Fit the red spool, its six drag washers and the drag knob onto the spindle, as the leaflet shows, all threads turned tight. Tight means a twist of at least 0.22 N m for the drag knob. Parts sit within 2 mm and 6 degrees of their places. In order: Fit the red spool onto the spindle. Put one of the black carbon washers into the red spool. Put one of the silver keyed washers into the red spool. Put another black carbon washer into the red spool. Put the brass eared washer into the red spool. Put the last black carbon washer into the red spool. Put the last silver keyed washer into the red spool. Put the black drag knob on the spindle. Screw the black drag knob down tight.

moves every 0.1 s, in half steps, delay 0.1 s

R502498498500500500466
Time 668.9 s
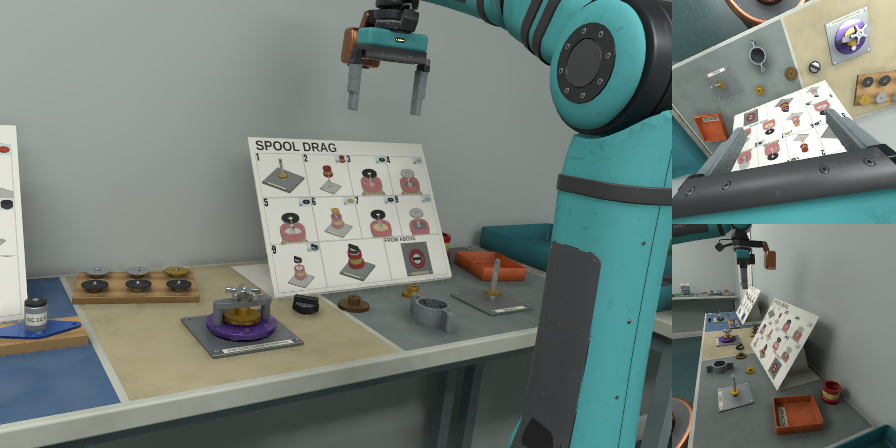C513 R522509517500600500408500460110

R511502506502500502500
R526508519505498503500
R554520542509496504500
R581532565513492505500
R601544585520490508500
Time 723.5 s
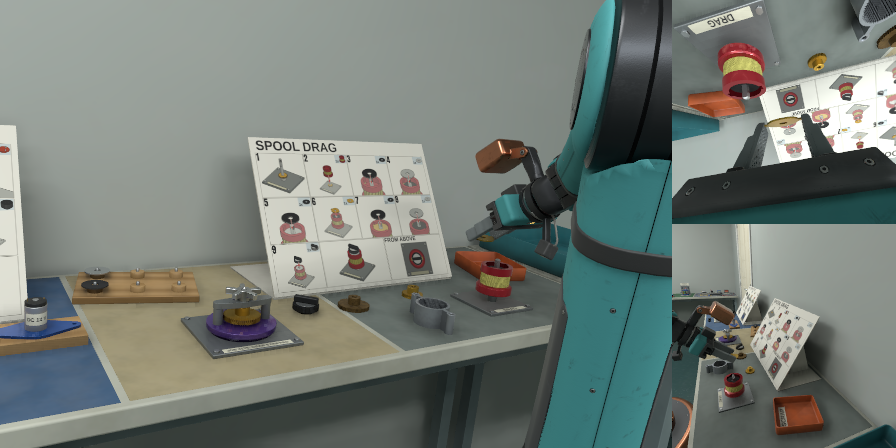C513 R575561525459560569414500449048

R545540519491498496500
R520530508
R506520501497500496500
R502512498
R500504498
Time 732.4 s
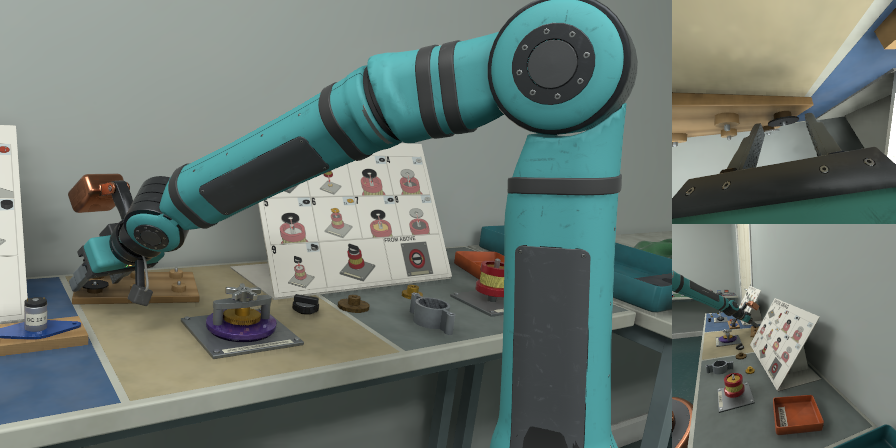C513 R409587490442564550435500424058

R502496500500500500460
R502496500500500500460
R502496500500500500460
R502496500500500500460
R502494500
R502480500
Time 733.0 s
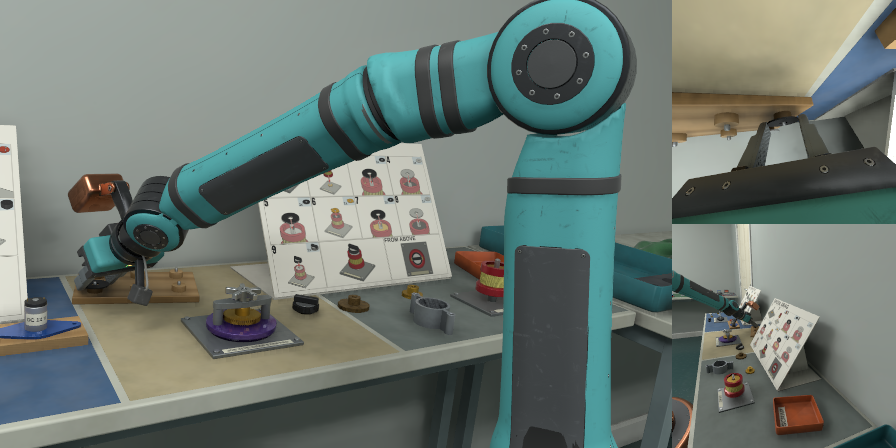C513 R409587490442564550435500424040

R506462499
R519436502503502504500
R538416508506506507500
R579408518506512509500
R618412527507518507500
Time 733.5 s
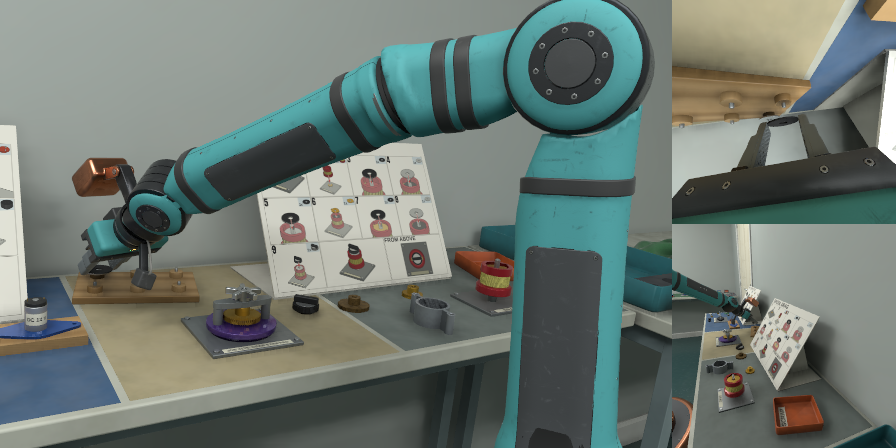C513 R412579491442563551434500425040

R652432534505524505500
R667452537505526503500
R676472540502528502500
R680482541502528500500
R682488540500530498500
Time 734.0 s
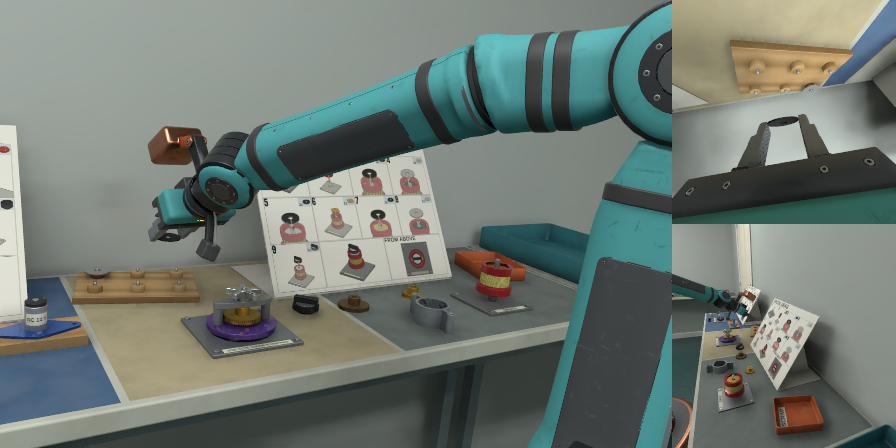C513 R440566497447559562424499435040

R684490540500530498500
R684490540500530498500
R684492540500528498500
R684492540500528498500
R681492538500528498500
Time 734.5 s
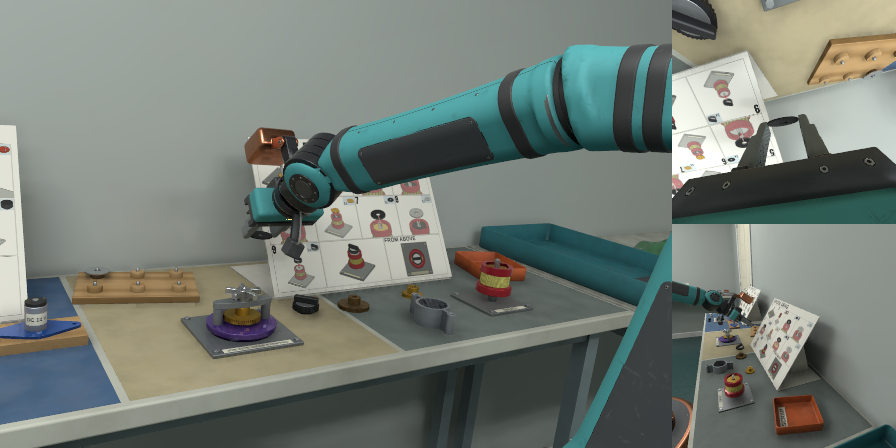C513 R477564506461559571412499452040

R683490538502530498500
R683490538502530498500
R683490538502530498500
R683490538500530500500
R684490540500530500500
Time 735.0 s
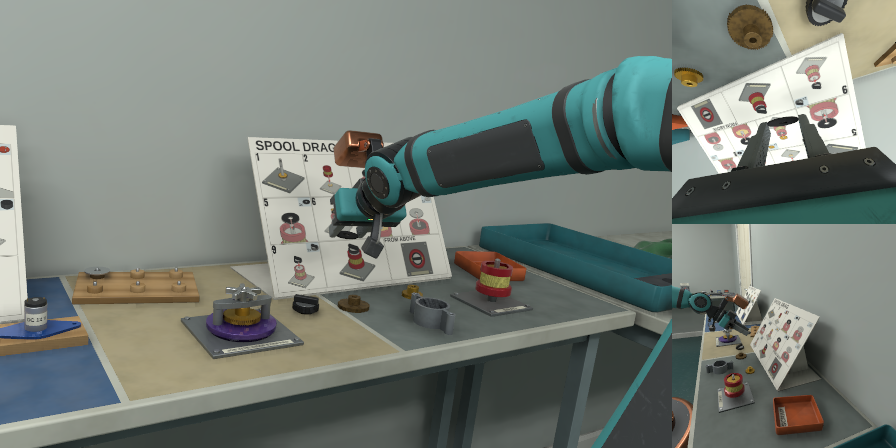C513 R514562514475559577405499470040

R685490538500530498500
R685490538500530498500
R685492538500530498500
R685494538500530498500
R681502536498528498500
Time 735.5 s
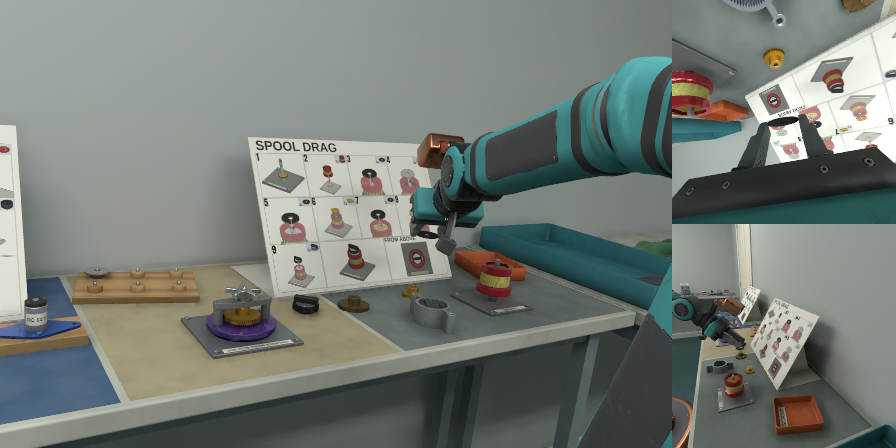C513 R551560522490559580401499489040

R659516531495526497500
R632528524491520498500
R589536516491514498500
R553536508492508500500
R523530503
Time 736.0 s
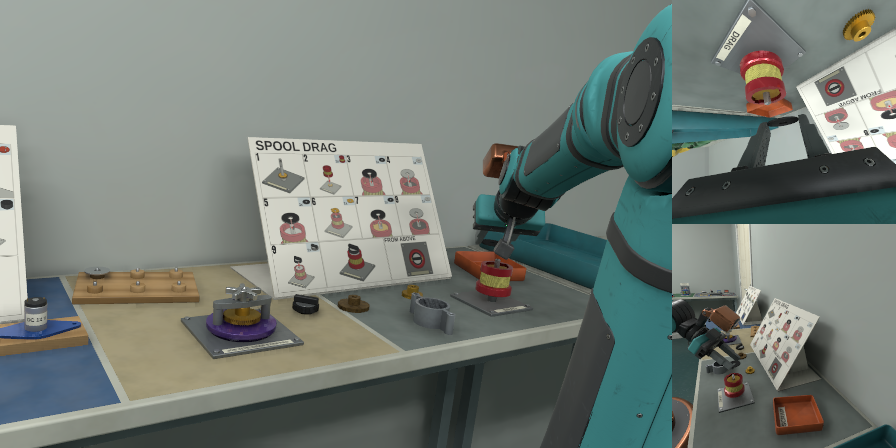C513 R580564528503562578400500505040

R510520500496502501500
R502510500
hold
R500500498
hold
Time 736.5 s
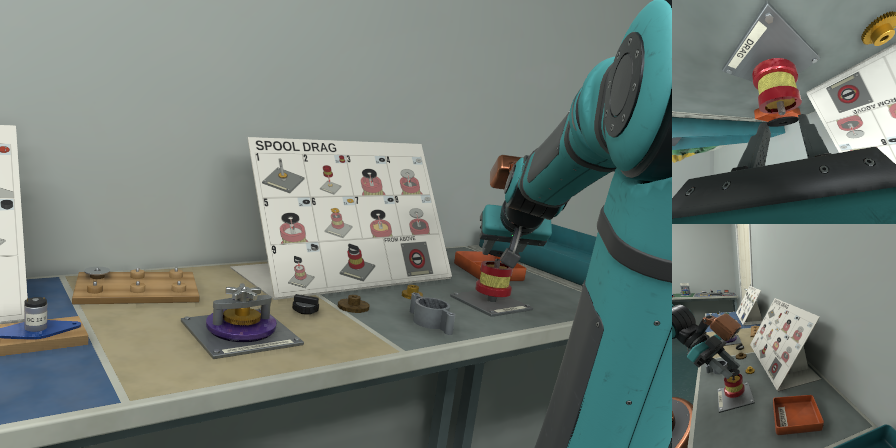C513 R583568529505564576400500507040

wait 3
R500500498
hold
hold
R500498498
hold
hold
R499500496
R499504496
R500508498
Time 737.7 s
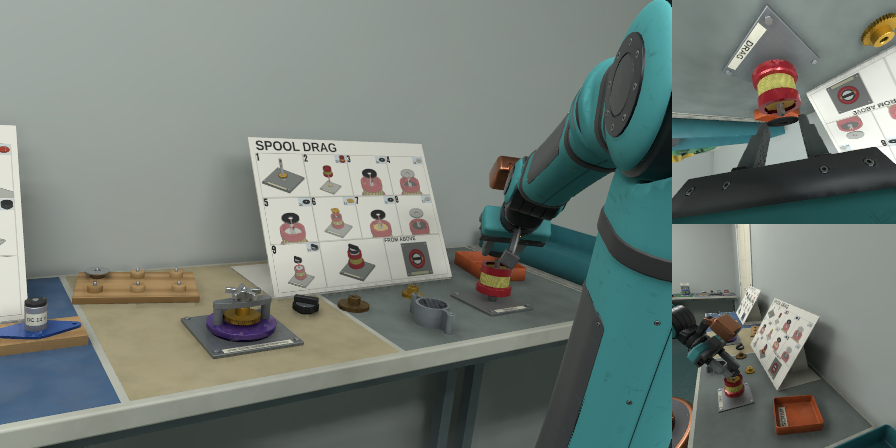C513 R583569529505565576400500507040

R502512498
R502514498
R502514498
hold
hold
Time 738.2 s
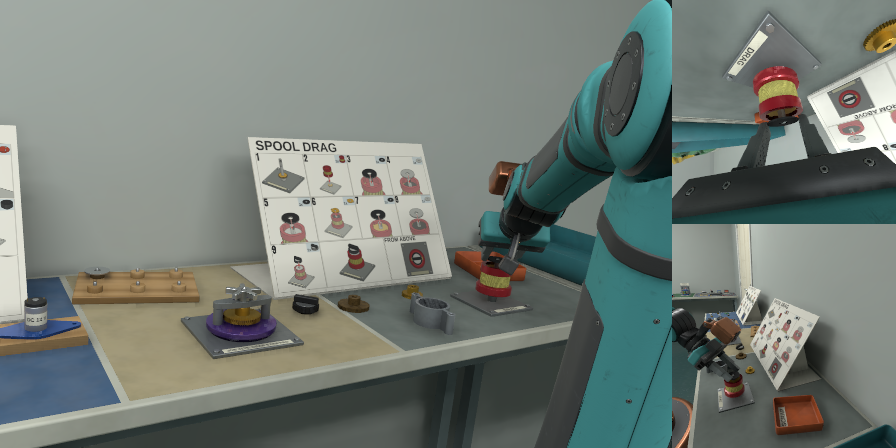C513 R583571529505564576400499507040

hold
R500498498
hold
hold
R500498498500500500513
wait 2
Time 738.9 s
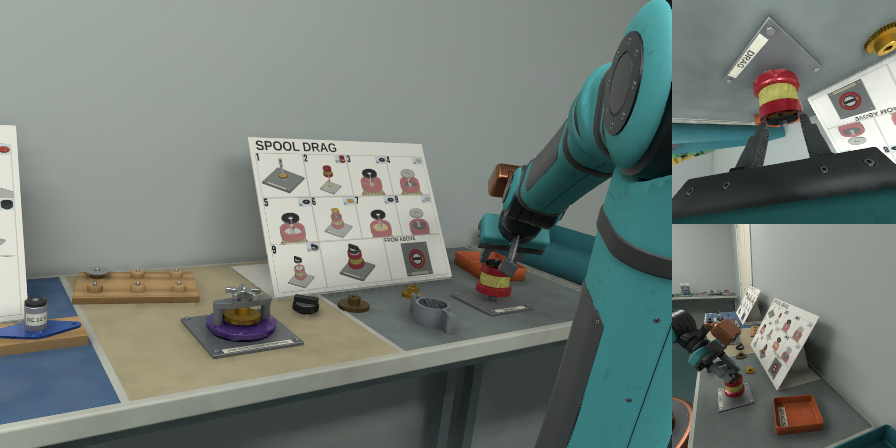C513 R583572529505565576400500507053

hold
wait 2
R498476498504500499500
R489456496506500499500
R454438487510496498500
R416438476510492500500
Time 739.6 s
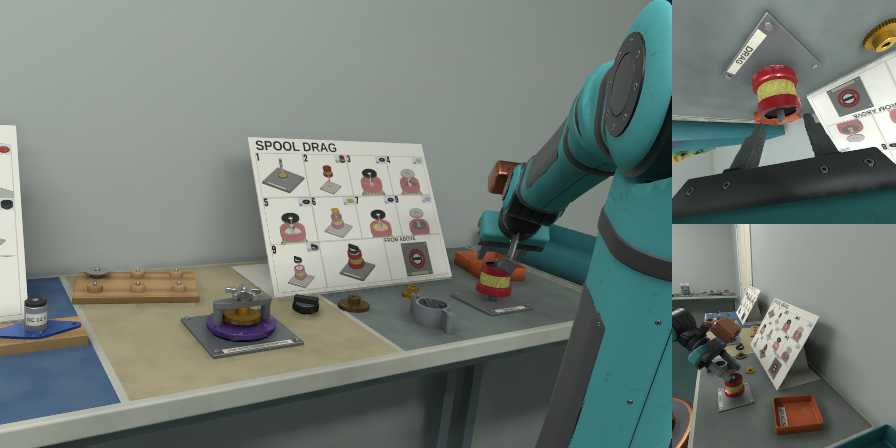C513 R583570529505564577400500507053

R374452464508488500500
R349472460506486501500
R338490456504484499500
R334502456502482500500
R334506456500482502500
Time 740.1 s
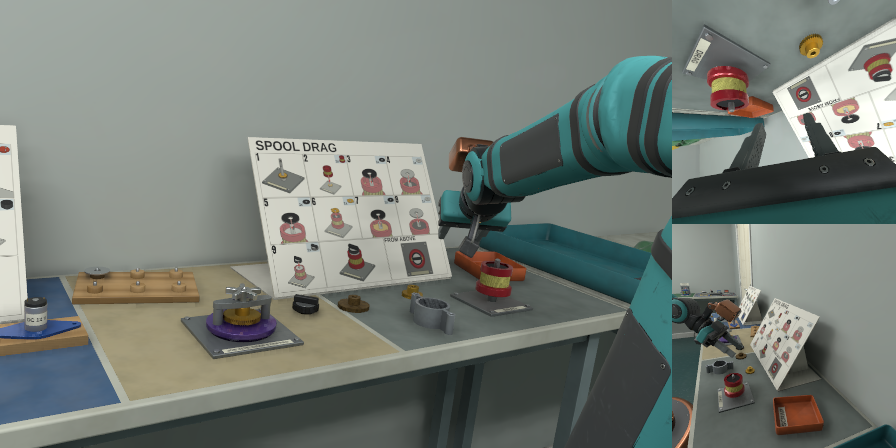C513 R559561523500559580400500500053

R334508458498482502500
R331508461498484502500
R329510462500484500500
R325510464500482500500
R324510467500482502500
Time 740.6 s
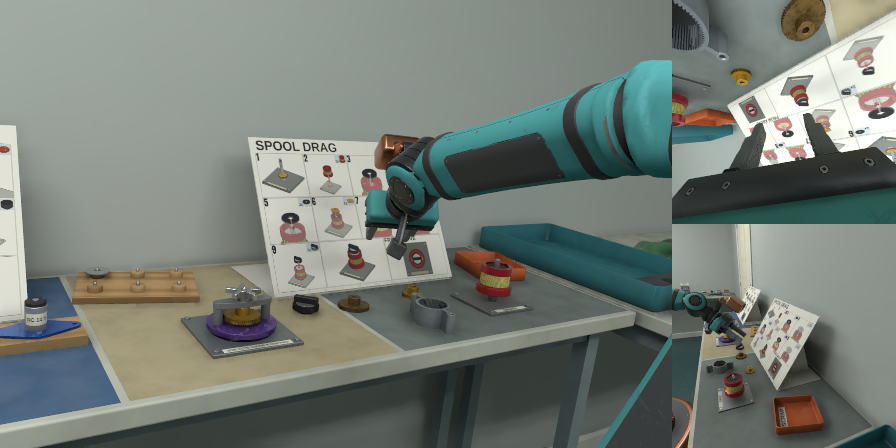C513 R525563514491559580401501489053

R322508469498482502500
R321510473498482502500
R321510475498482500500
R322510479498484500500
R323510481498484500500
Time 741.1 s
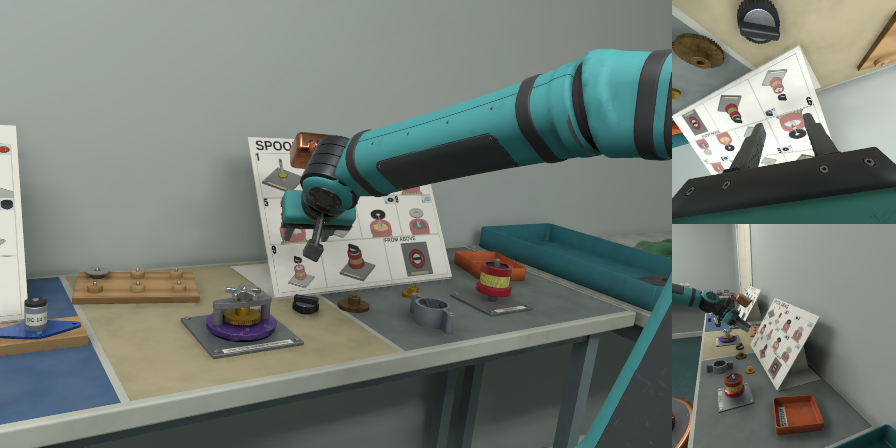C513 R489565509482559578403500477053

R321508486498484502500
R322510489500484502500
R321510492500484500500
R321510494500484500500
R322508496498484500500
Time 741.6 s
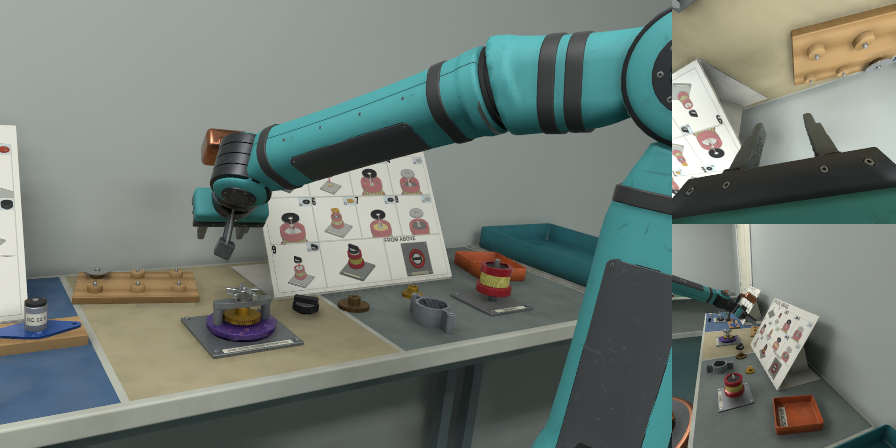C513 R453566506474560576406500467053

R326512497498484500500
R330516496498484500500
R350526496496486499500
R375534497494488499500
R416536497491492498500
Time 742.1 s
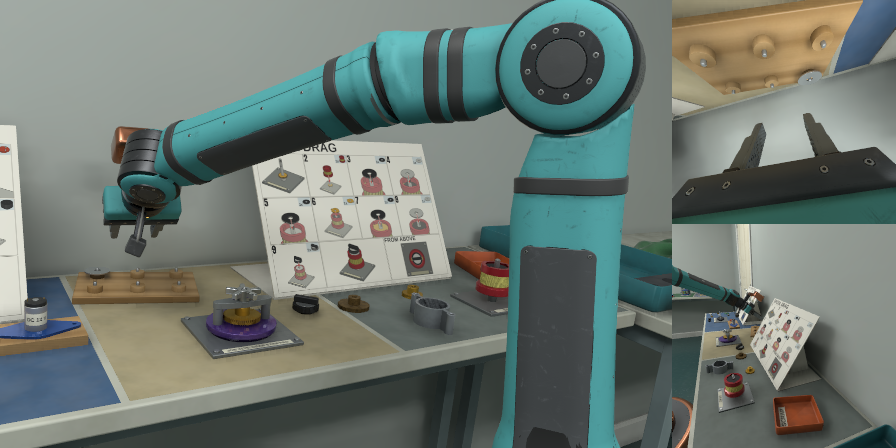C513 R417569505467561572409501458053

R449534498491494498500
R477526497
R491516498496498499500
R498510498
hold
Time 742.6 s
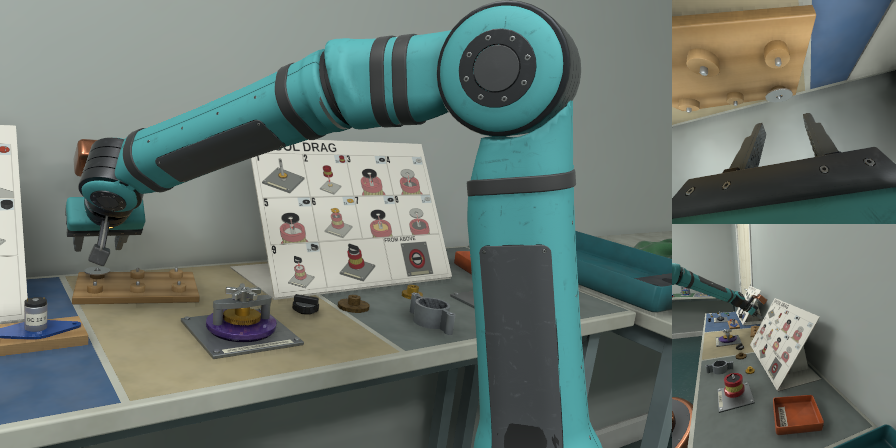C513 R406576505465565567411500454053

hold
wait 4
R504496499
R506494501
hold
R504496499
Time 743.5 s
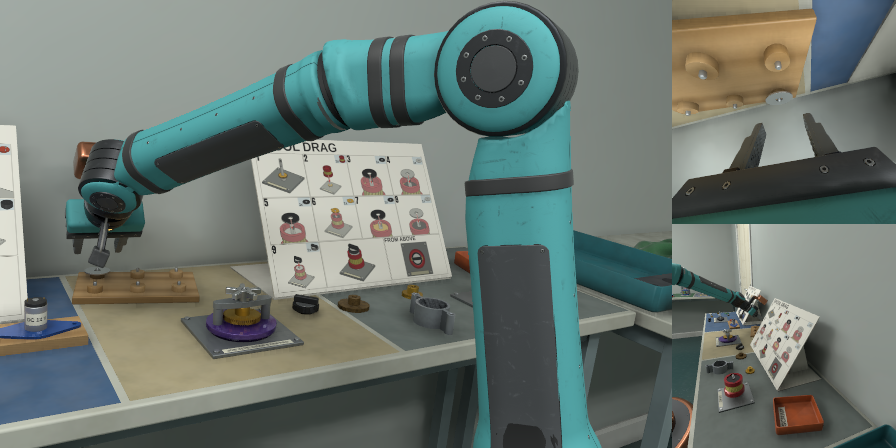C513 R406577505465566567411500454053

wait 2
R499506506
R498518511
R495534515
R497542515
R498542511
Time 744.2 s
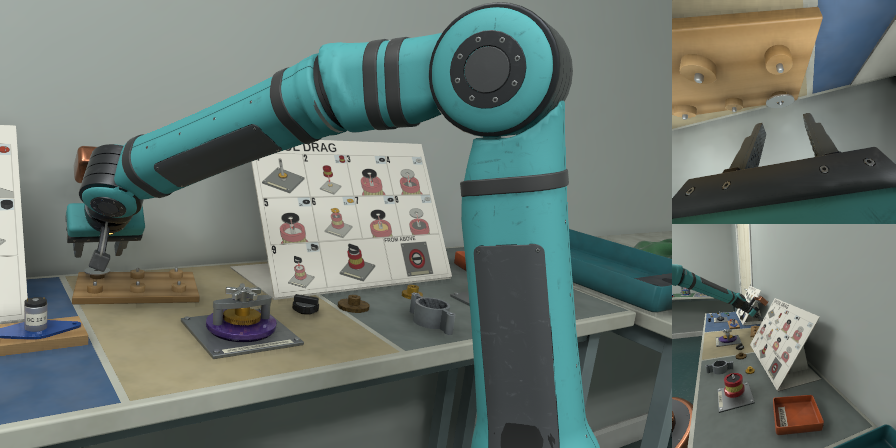C513 R405580506465566567411500454053

R501536504
R502524500
hold
hold
hold
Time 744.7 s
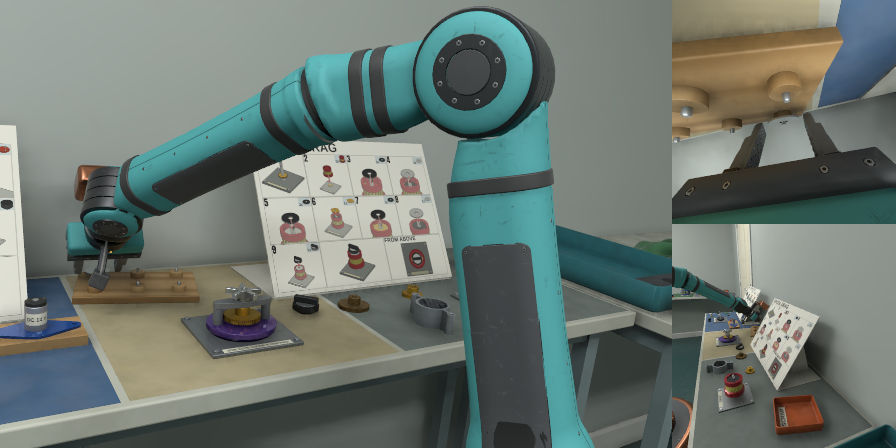C513 R405587508465566567411500454053

hold
R502496500500500500460
R502496500500500500460
R502496500500500500460
R502496500500500500490
R502488500500500500490
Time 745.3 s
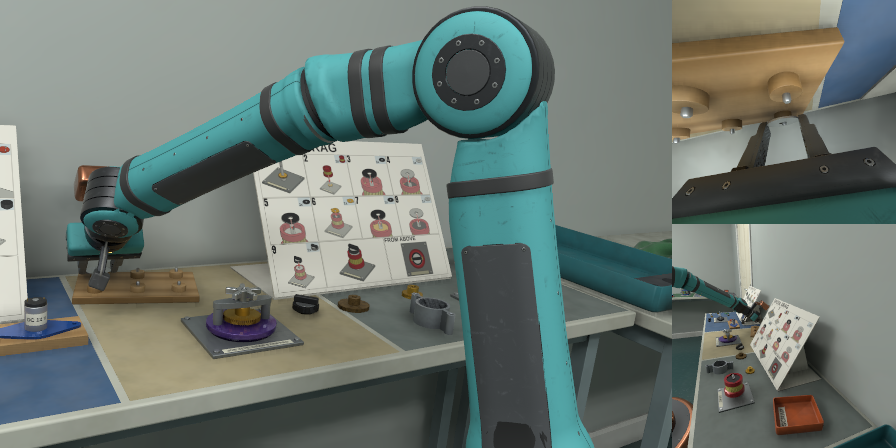C513 R405587508465566567411500454040

R502474500500500500490
R510450498502500502500
R522426500507500503500
R553412499509500504500
R592410500509502504500
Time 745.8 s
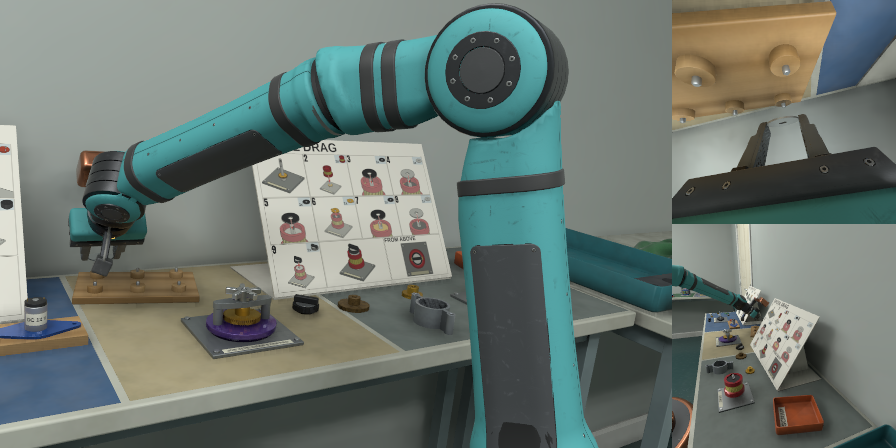C513 R406579508465564568411500454040

R629422500507504505500
R653440499505506503500
R667462498502506502500
R671476498502506500500
R675486499
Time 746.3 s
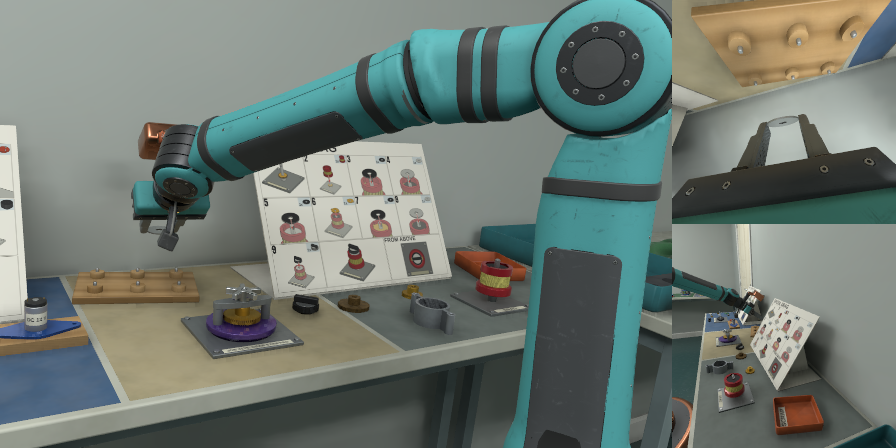C513 R434566508465561571410500456040

R676490501500506500500
R676490503500506500500
R674490503500506500500
R675490505500506500500
R673492507500506500500
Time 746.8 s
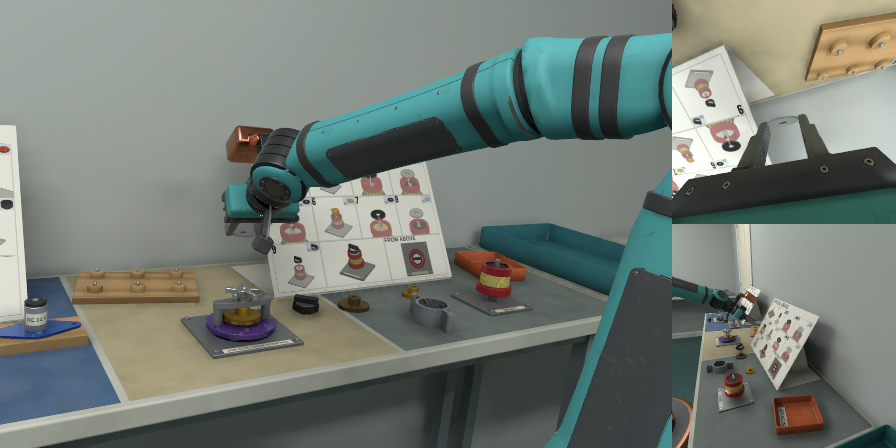C513 R469564509467560573409500459040

R674492511500506498500
R674490513500506498500
R671488518502506498500
R665490519502508500500
R660490522
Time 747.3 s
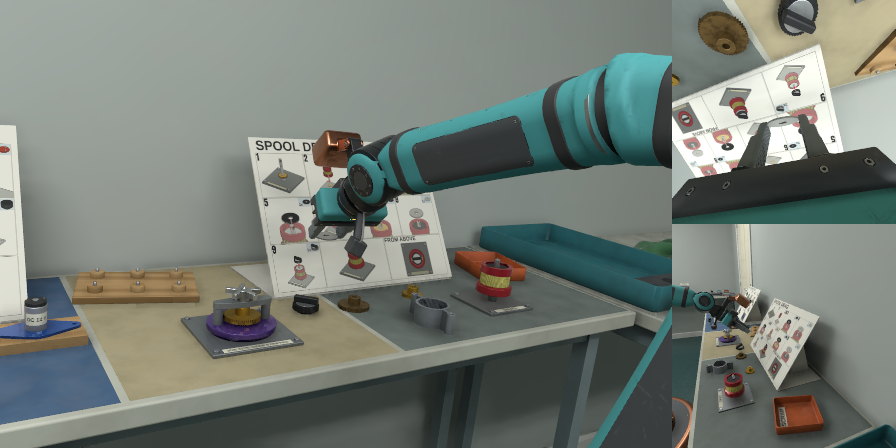C513 R505563512470560574407500462040

R656490525500506500500
R653490528500506498500
R651490530500506498500
R650490535500506498500
R650490537502506500500
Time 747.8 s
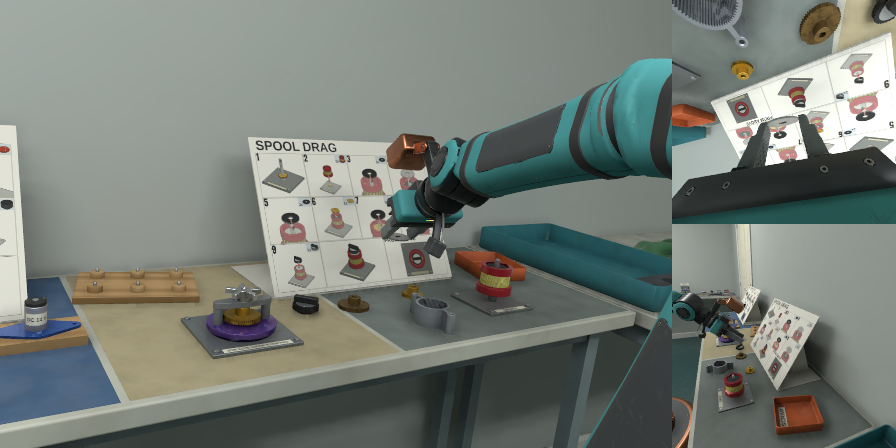C513 R536561517472560575406500466040

R651490539502506500500
R655494540500506500500
R659498541498506498500
R651510539495506497500
R629524533493506495500
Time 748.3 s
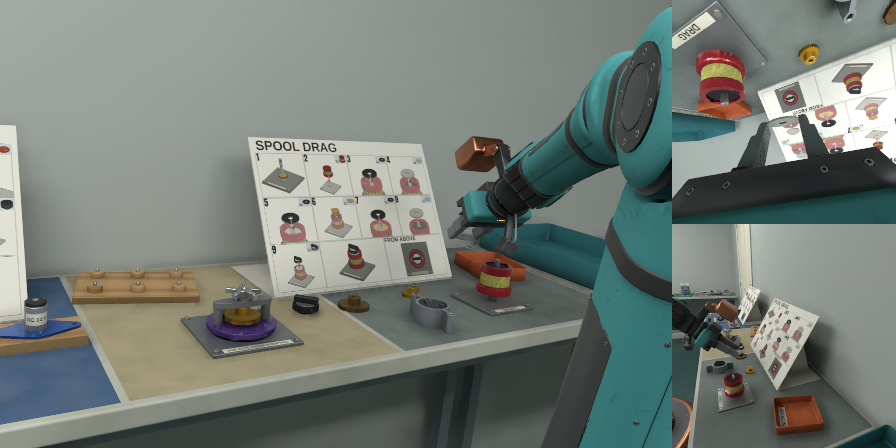C513 R567560525475561576405500469040

R594534522491504496500
R556536513491502498500
R528530507493502497500
R509522502496500499500
R504512499
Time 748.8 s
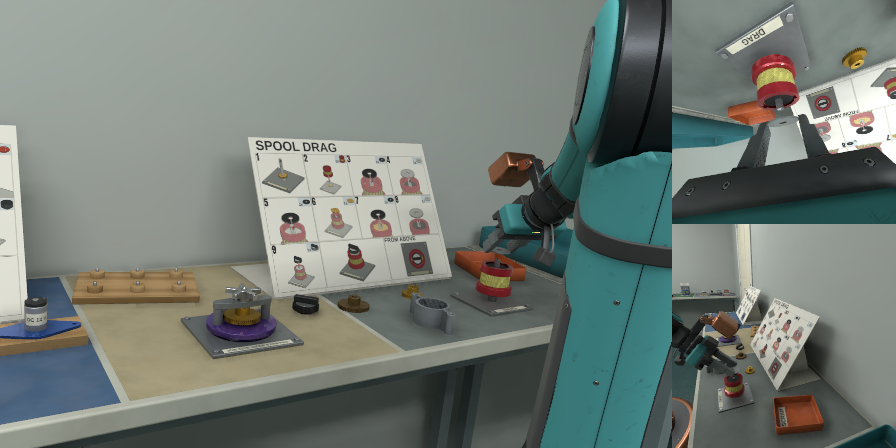C513 R583567529478565573404500471040

R502506498
hold
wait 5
R498498498
hold
R497498496
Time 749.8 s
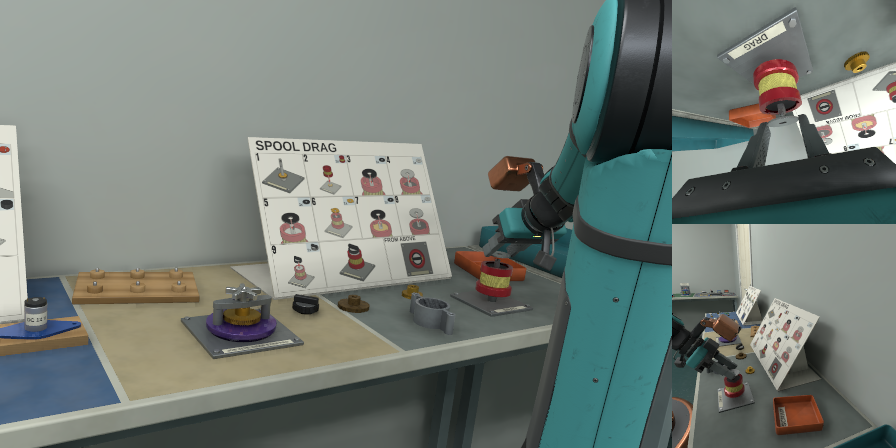C513 R583569529478566572404500471040

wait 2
R500498498
hold
R500500498
R500502498
R500506498
R500510498
